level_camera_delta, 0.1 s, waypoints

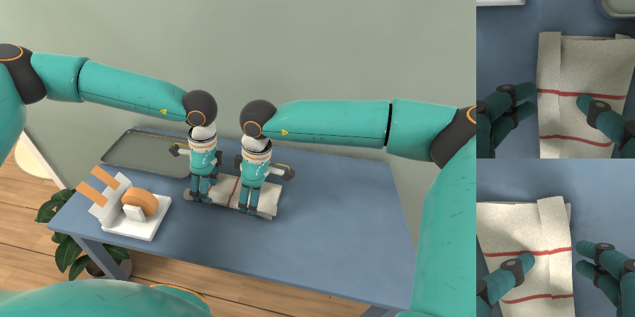R 35 499 375, -1 100 -1, -29 -2 -96, 42, tips 0 -31 145, 12 29 147, -12 29 146. L -75 499 407, 0 100 -3, 29 2 96, 42, tips 0 31 145, 12 -29 146, -12 -28 147. Base. Camera 539, 0 69 72, 100 0 0

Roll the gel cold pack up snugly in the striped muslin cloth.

R494502478499500500498t500502500i500500500m500500500 L494502480499499500498t500498501i500500500m500500500 B499500500
